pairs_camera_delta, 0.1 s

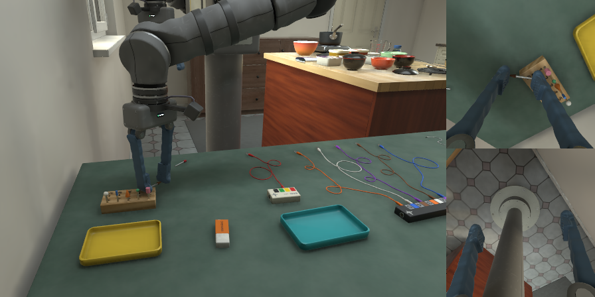R -195 -257 933, -1 92 39, -96 -11 25, 124. L -140 64 618, -4 94 35, -55 27 -79, 36. Camera 336, 1 -92 -39

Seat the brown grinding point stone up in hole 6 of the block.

L: position x=+0 y=+1 z=+2 rotation rx=+0.0 ry=+0.1 rz=+0.0 grip=+10
